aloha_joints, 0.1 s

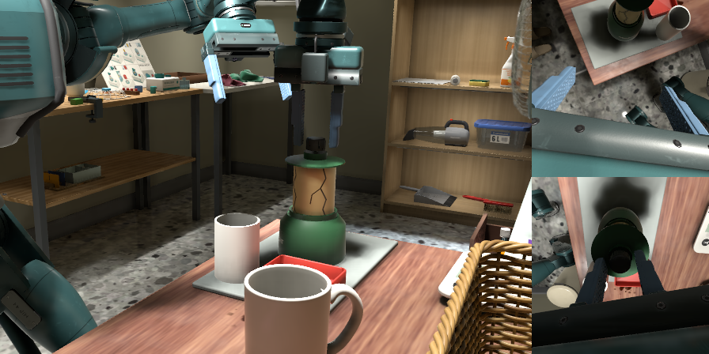R joints 119 -2 -125 62 -47 76 141, 530 13 179, 0 1 -100, 100 -4 0, 37. L joints 108 61 -89 126 98 -69 18, 413 149 221, 32 -38 -87, -76 -65 0, 110. Torso joints 290. Camera 618 -770 318, -19 95 -24, 98 20 2
[1.881, 1.066, -1.561, 2.203, 1.707, -1.213, 0.306, 1.00, 2.071, -0.033, -2.181, 1.082, -0.814, 1.334, 2.470, 0.34, 0.290]

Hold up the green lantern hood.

[1.880, 1.065, -1.562, 2.203, 1.705, -1.212, 0.307, 1.00, 2.111, -0.062, -2.263, 1.085, -0.723, 1.297, 2.849, 0.18, 0.290]
